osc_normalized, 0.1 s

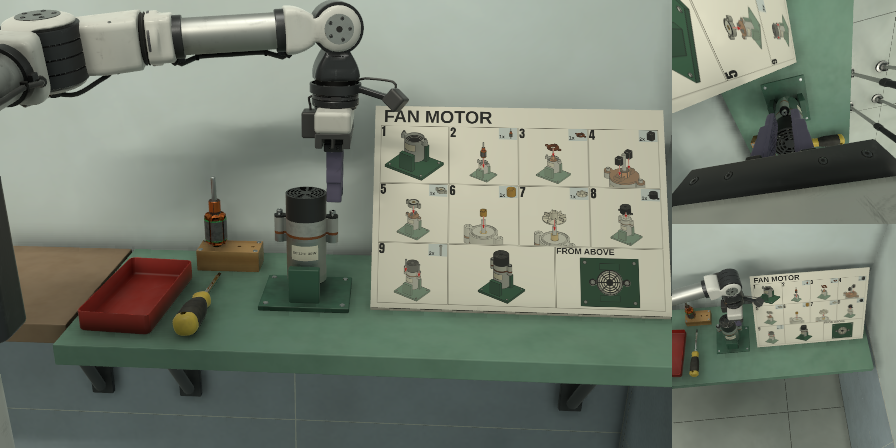R 697 -367 165, 0 0 -100, -100 1 0, 20. Camera -285 -422 472, 94 5 -34, 6 -100 0

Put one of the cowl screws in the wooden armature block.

[0.001, 0.000, -0.038, 0.000, 0.000, 0.000, 0.63]
